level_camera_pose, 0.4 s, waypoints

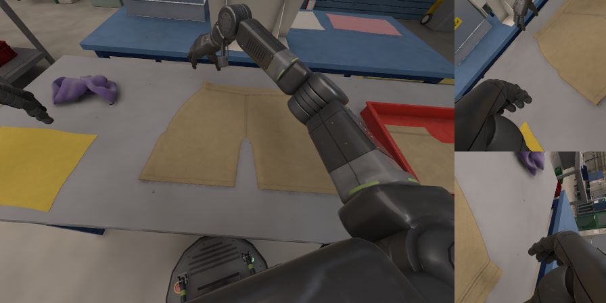R -63 354 622, 7 88 47, -99 0 14, 80, tips 15 1 126, 21 96 127, 4 96 125, -12 97 122, -28 97 106. L -351 234 172, 0 100 -1, -36 -1 -93, 83, tips 15 1 125, 21 -97 126, 4 -97 125, -12 -98 122, -28 -97 106. Base. Head -17 49. Camera 459, 4 84 54, 100 -5 0
R484589406507588547401500514080t500500500i500500500m500500500r500500500l500500500 L412559293500600499464499407083t500500500i500500500m500500500r500500500l500500500 B500500500 E500500

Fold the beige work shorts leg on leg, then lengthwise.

R484591406507588547401500514080t500499498i500498498m500497500r500495500l500497501 L419567295500600500443500418077t500499500i500502500m500504500r500503500l500503501 B500499500
